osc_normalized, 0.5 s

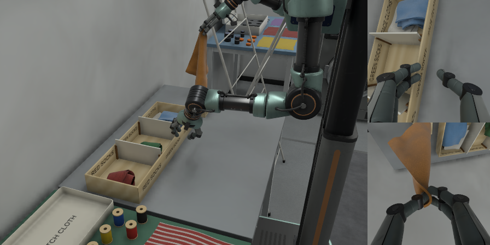R 471 -272 373, 67 17 -72, -1 97 22, 0, tips 0 -7 145, 12 6 146, -12 7 146. L 425 170 107, 34 -41 -85, -94 -8 -33, 30, tips 0 24 146, 12 -23 147, -12 -23 147. Base. Camera 76 1242 800, 27 -83 -50, -95 -30 -1

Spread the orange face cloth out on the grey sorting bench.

[0.026, 0.021, -0.003, 0.000, 0.000, 0.000, 1.00, 0.000, 0.000, 0.000, 0.000, 0.000, 0.000, 0.000, 0.000, 0.000, 0.005, -0.004, -0.002, 0.000, 0.000, 0.000, 0.53, 0.000, 0.000, 0.000, 0.000, 0.000, 0.000, 0.000, 0.000, 0.000, 0.001, -0.002, 0.000]
